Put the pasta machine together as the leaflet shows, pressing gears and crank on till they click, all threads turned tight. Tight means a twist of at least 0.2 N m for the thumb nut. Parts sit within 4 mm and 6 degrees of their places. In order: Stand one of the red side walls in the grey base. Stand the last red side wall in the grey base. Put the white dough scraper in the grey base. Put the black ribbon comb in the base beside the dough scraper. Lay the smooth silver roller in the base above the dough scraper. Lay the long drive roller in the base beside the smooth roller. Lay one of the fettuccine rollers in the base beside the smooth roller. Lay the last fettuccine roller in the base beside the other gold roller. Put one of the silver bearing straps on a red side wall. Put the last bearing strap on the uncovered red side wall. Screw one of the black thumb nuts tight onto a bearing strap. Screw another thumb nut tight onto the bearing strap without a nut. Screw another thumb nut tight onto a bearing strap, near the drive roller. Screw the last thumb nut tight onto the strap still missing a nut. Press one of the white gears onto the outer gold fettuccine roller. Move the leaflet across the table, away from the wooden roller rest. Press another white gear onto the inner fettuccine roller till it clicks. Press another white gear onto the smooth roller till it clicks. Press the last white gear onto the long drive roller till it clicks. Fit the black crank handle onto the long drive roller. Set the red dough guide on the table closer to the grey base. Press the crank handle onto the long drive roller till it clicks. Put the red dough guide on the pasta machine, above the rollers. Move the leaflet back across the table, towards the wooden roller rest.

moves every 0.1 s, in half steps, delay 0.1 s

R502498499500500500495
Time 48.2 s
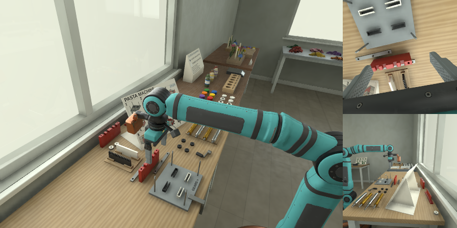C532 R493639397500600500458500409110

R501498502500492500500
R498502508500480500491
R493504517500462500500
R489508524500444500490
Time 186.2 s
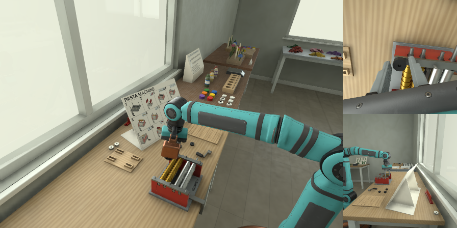C532 R510659423499600500600501501034

R501498498501414498500
R501498498500456500466
R500498500500486500500
R502496499500504500500
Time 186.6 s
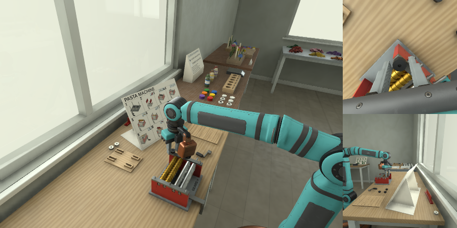C532 R510659423499600500584500555030

R502496499500544500500
R502496499500588500500
R502498499500620500500
R502498499499630502500
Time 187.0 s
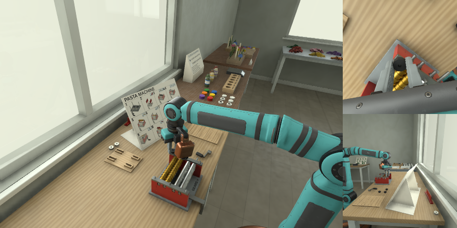C532 R510659423500600500593500536023

R502498499499630502500
R502498499499632502500
R502498499499632502500
R502498499499632502500
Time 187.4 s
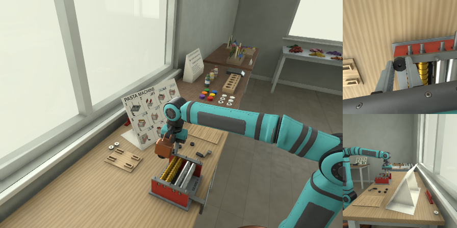C532 R510659423500600500591500458023

R502498499499630502500
R502498499499630502500
R502498499499630502500
R502498499499632502500
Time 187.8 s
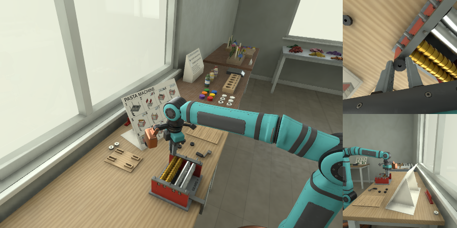C532 R510659423500600500532500405023

R502498499500632500500
R502498499500632500500
R502498499500632500500
R503498497500632500500
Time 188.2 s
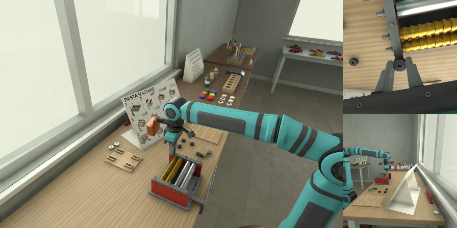C532 R510659423499600500454500411023

R503498497500630500500
R503498497500630500500
R503498497500630500500
R503498497500632500500
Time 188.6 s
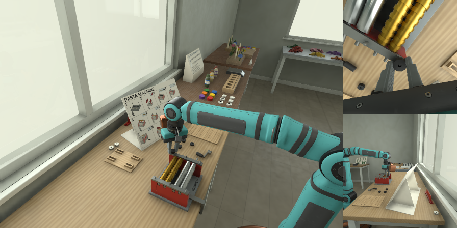C532 R510659423499600501404499472023

R503498497500632500500
R503498497498632501500
R501498496498630501500
R501498496498630501500
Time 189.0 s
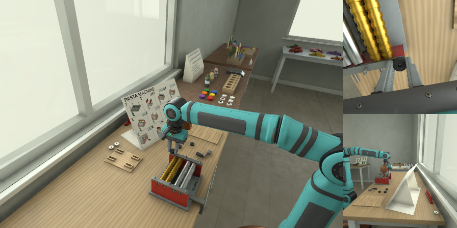C532 R510659423500600501414499550023

R501498498499632502500
R501498498499632502500
R501498498499632502500
R501498498499624502500
